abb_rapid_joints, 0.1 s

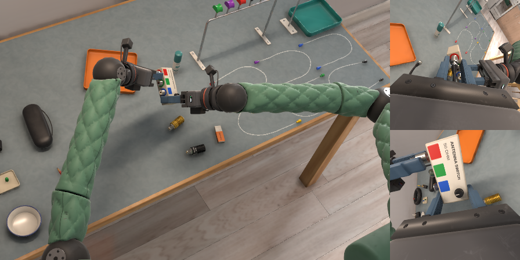R joints 72 44 -75 112 -137 51 87, 859 -60 949, 69 46 -56, 7 -81 -58, 55. L joints 72 27 -60 82 104 -64 166, 923 -35 1013, 7 -81 -58, -86 -34 37, 26. Torso joints 590. Camera 75 701 2396, 37 -43 -82, -58 -80 16
T_ROB_R: MoveAbsJ [71.6,43.9,-74.5,112.3,-137.0,51.1,87.2], vmax, fine, tool0;
T_ROB_R: g_MoveTo 54.7;
T_ROB_L: MoveAbsJ [71.8,27.4,-60.1,82.2,103.6,-64.0,166.4], vmax, fine, tool0;
T_ROB_L: g_MoveTo 26.3;
Set_torso [589.8];

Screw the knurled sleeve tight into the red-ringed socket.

T_ROB_R: MoveAbsJ [71.4,43.9,-74.4,112.4,-137.4,51.1,87.6], vmax, fine, tool0;
T_ROB_R: g_MoveTo 44.8;
T_ROB_L: MoveAbsJ [71.6,27.5,-60.0,82.4,103.5,-63.7,166.4], vmax, fine, tool0;
T_ROB_L: g_MoveTo 13.0;
